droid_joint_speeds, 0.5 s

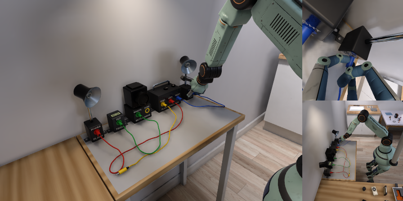R joints 20 41 104 8 -17 56, 599 -242 52, 63 -30 -72, -1 -93 37, 18, tips 0 -16 139, -18 -11 96, -13 5 148. Torso joints 279. Base. Camera -32 488 494, 73 -51 -46, -60 -80 -6

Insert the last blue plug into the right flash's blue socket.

[0.00, -0.01, 0.01, 0.00, 0.00, 0.00, 0.78, 0.000, -0.006, -0.001, 0.000, 0.000, 0.000, -0.016, 0.019, 0.000, 0.000, 0.000, 0.000, 0.000]
